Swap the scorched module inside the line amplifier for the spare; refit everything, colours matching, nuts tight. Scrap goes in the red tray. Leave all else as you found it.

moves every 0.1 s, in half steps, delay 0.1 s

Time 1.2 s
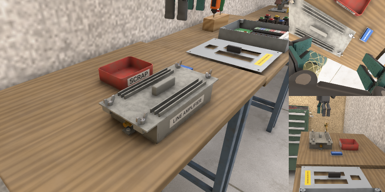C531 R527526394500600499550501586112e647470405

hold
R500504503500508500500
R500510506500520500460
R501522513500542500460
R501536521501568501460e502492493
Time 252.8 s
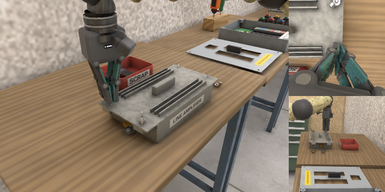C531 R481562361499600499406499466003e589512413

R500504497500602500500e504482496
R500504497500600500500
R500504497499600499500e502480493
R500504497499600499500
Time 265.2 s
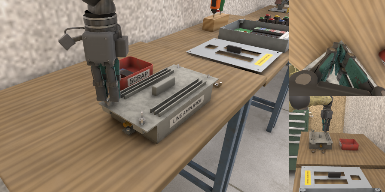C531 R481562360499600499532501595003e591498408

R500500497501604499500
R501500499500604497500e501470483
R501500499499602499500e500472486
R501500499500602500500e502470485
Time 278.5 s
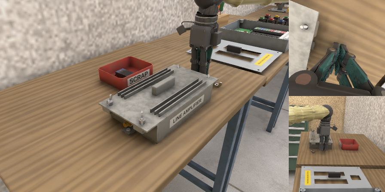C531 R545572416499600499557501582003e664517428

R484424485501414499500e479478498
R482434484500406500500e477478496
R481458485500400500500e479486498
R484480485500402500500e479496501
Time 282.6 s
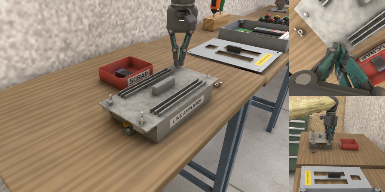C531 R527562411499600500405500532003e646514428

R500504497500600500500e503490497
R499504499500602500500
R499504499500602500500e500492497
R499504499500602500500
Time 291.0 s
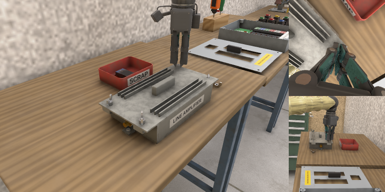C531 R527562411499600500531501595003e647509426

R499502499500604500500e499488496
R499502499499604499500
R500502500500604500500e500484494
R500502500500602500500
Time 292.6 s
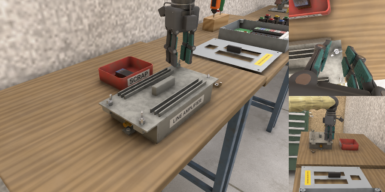C531 R527561411499600500587501550038e647504425

R499500499500398500500e497516506
R500500497500398500500
R500500497500396500500e500516506
R500498500500396500500
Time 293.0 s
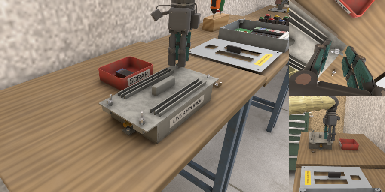C531 R527561411499600499517501599038e646509426

R500500500500396500500e498516504
R500500500500398500500
R500502500500398500500e497518506
R500502497500402500462
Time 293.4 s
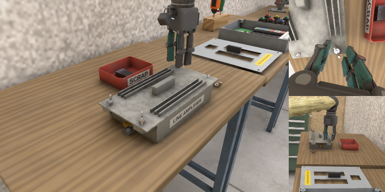C531 R527561411500600499442500581038e646512427

R500504497500418500500
R499502499500444500500
R499500499500490500500e501504501
R500500497501536501500e503500500
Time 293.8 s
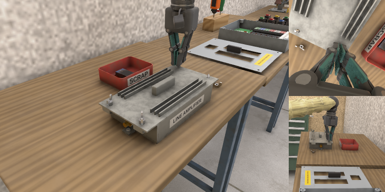C531 R527562411500600499414500551004e646513428

R500500497500572500500
R499500499500594500500e500490497
R499500499500602500500
R499500499500604500500e499488496
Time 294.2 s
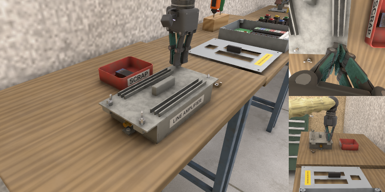C531 R527562411499600499455500589003e646512427

R499500499500602500500
R499500499500602500500e499488496
R499500499500602500500
R499500499500604500500e499488496
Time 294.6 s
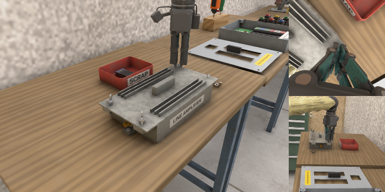C531 R527562411499600500532501595003e646509426

R499500499500602500500
R499500499500602500500e500484494
R499500499500604500500
R499500499500604500500e500486494
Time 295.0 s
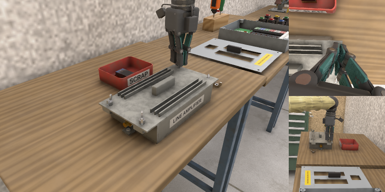C531 R527562411499600500589501545003e646506425

R499500499500604500500
R500500500500600500500e502486496
R500500500500582500500
R500500500500558500500
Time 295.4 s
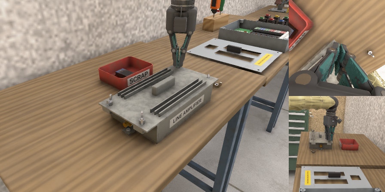C531 R527562411500600500596500472003e646502424

R499500499500532500500
hold
hold
R499498499500478500532e501510504
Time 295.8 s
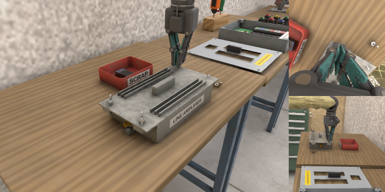C531 R527562411500600500588500453003e646500423

R500498497500452500500
R500496497500426500500
R500496497500408500500e500518506
R500496500500398500500
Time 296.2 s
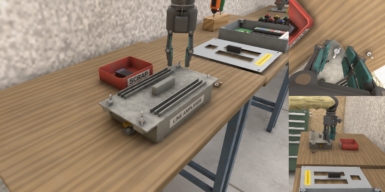C531 R527561411500600500600500503038e646503424

R500500503500396500500e500522508
R500498500500396500500
R500500497500398500500
R500498497500398500500e497516506
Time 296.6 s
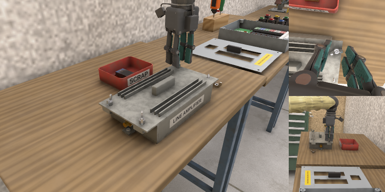C531 R527561411499600499569501573038e647506426

R500500497500396500500
R499502499500396500500e497516506
R499500499500396500500
R500498500500398500500e498516504
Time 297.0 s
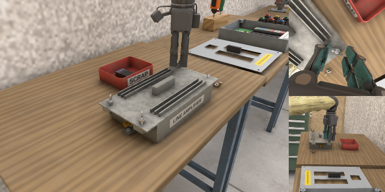C531 R527562411499600499496501600038e646510427

R500498500500398500500
R500502500500398500500e498514504
R499504499500400500462
R500502497500420500500e498514504
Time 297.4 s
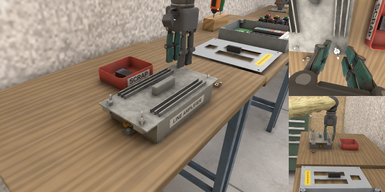C531 R527562411500600499428500569034e646513428

R500500497501446501500
R500502500501490501500
R501500499500534500500
R500500500500572500500e500492497
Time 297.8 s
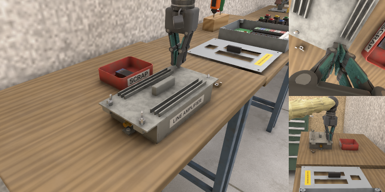C531 R527562411499600499421500561003e646513428

R501500499500594500500
R500500497500602500500e500488497
R500500497499604499500
R500500497499604499500e499488496
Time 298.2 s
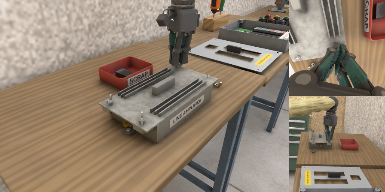C531 R527562411499600499482500598003e646510427

R500500497500604500500
R500500497500604500500e502488496
R500500497500604500500
R500500497500604500500e502486496
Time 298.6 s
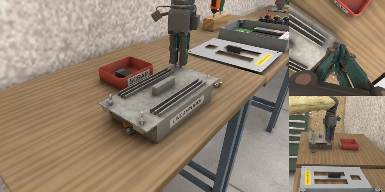C531 R527562411499600500557501582003e646507426

R500500497500604500500
R500500497500604500500e500486494
R500500497500602500500
R500500497500602500500e500484494
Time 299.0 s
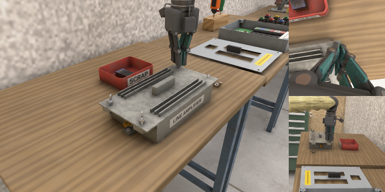C531 R527562411499600500599501517003e646504425

R499500496500600500500
R499500496499582501500
R499500496499554501532e501496499
R499500496500510500500
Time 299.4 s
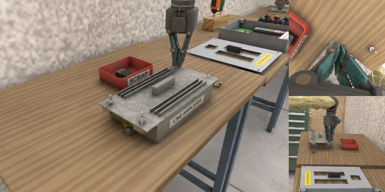C531 R527562411499600500592501461003e647501424

R499498499500466500500
R500496500500430500500e500514506
R501496499500406500500
R500498500499398499500e500516506
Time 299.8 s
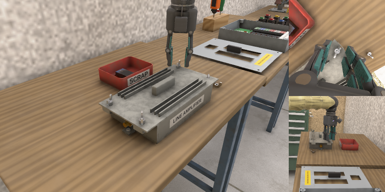C531 R527562411499600500600501493038e646502424

R500498500500398500500
R499498499500396500500e498520507
R500498497500396500500
R499500499500396500500e500516506
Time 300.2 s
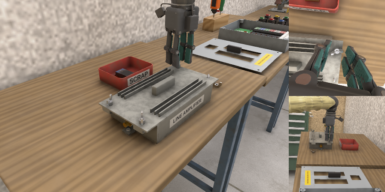C531 R527562411499600499568501573038e646507426

R499500499500398500500
R500500500500398500500e500516506
R501500499500398500500
R501500499500398500500e498514504
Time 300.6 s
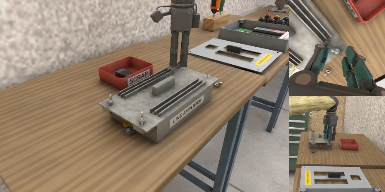C531 R527562411499600499497501600038e646510427

R499498499500398500500
R499500499500396500500e498514504
R499504499501402501462
R500504500501420501500e501514504
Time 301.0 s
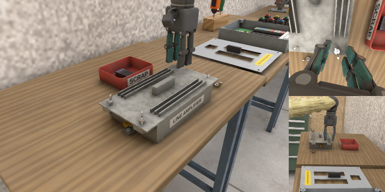C531 R527562411499600499428500569038e646513428

R501502499500446500500
R500500497500490500500
R500498497500534500500
R500498497500570500500e499494499
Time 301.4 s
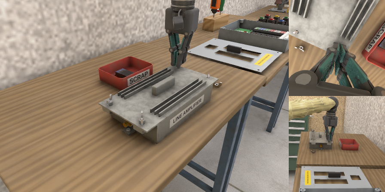C531 R527563411499600499421500561003e646513428

R500498497500594500500
R500498497500604500500e499488496
R500498497500602500500
R500498497499602499500e499488496
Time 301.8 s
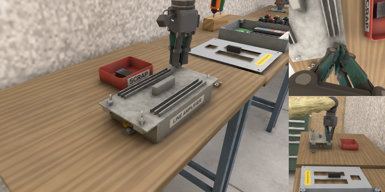C531 R527563411499600500474500596003e646512427

R500498497499604499500
R500498497500602500500e499488496
R500498497500604500500
R500498497500604500500e499486496
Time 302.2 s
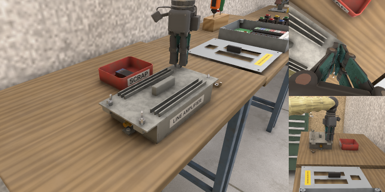C531 R527563411499600500549501587003e646509426

R500498497500602500500
R500498497500602500500e499488496
R500498497500604500500
R499498499500606500500
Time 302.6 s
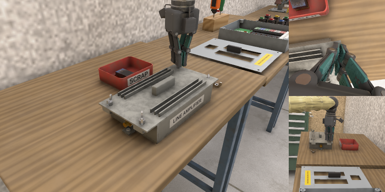C531 R527563411499600500598501518003e647505425

R499498499500602500500e499482493
R500498497500584500500
R500498497499562501500
R500498497499536501500
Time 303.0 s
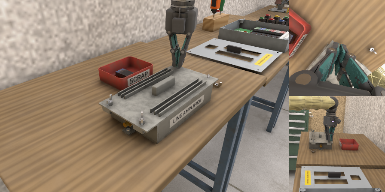C531 R527563411499600500593500464003e646502424

hold
R499498499499508499500
hold
R500498497500506500524
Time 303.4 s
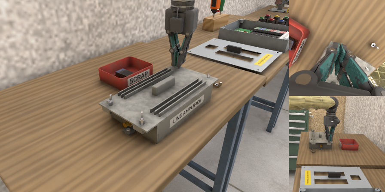C531 R527563411500600500589500455003e646501423

hold
hold
R499500499
R499498499
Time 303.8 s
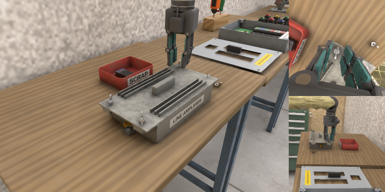C531 R527563411500600500588500453030e646500423

R500484500e501504501
R501472499500498500500
R510472496500486500500
R523480495500472500500
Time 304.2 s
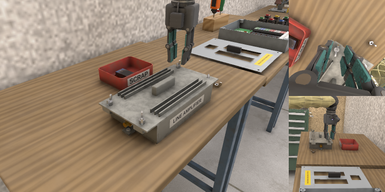C531 R528558411500600500590500457030e647500423

R544490492500446500500
R566498488500420500500e560536512
R577502486500404500500e570550514
R580506486500400500500e572550510
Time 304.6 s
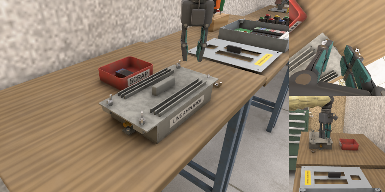C531 R539557409499600500600501501030e656504424

R577522486499404499500e569552507
R571540485499410499500e565554505
R551550490500434497500e545546504
R530550494500460497500
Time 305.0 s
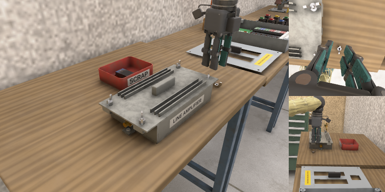C531 R556565406499600500573501568030e674518426

R512534495500482500500
R503516497500494500500
hold
R499500499
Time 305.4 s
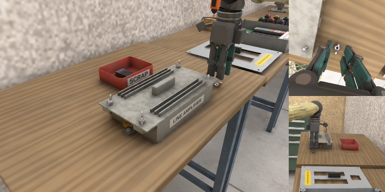C531 R557570406499600500567501574030e675521427

hold
hold
R500510500
R501522499
R501526499
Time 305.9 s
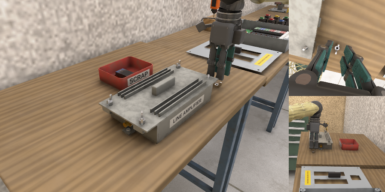C531 R557571406499600500567501574030e676521427

R500522500
R500516500
R501512499
hold
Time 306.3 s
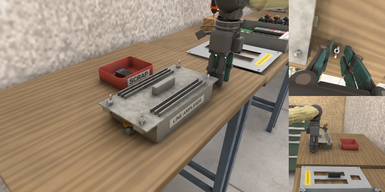C531 R558576406499600500567501574030e676523427

R499504499
R499502499500500500470
hold
hold
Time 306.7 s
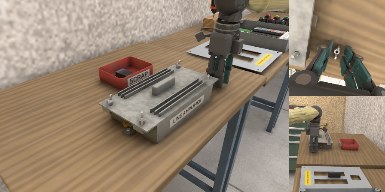C531 R557577406499600500567501574024e676523427

hold
hold
hold
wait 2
R500486497500492500500
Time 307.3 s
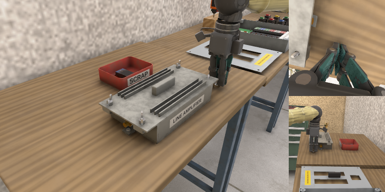C531 R558577406499600500567501574003e676523427

R497470494500480500500
R496448490500458500500
R495430486500436500500e489478497
R492424483500420500500e485478498
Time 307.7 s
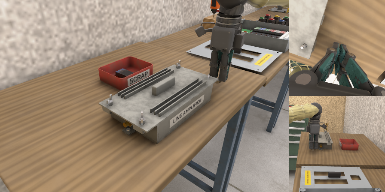C531 R557569405499600500548501588003e675520426

R492432480501412499500e480480499
R492456480501410499500
R492476480499408499500
R492490480499408499500
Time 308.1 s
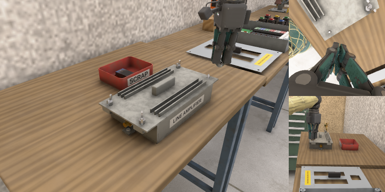C531 R556556400500600500483500599003e671516426

R492498480500406500500e487506504
R495500480500408500500
R495500480500408500500
R492498480499408501500
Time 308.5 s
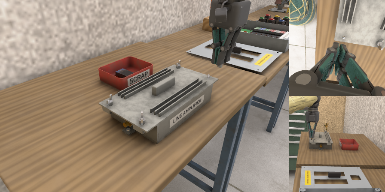C531 R554556396500600500423500564003e669516427

R491498478499408501500
R492500480500408500500e484504504
R494500481500408500500e484506504
R494500481500410500500e489502502
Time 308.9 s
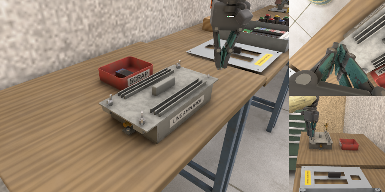C531 R553556392500600500400500507003e666516427

R494498481500414500500e486502502
R493498484500428500500
R495500488499446501500
R497500491499470501500
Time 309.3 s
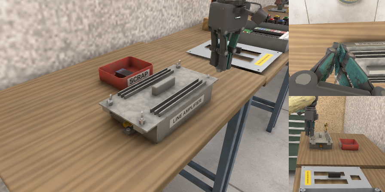C531 R551556389500600500418500443003e663517428

R499500496500488500500
hold
hold
hold
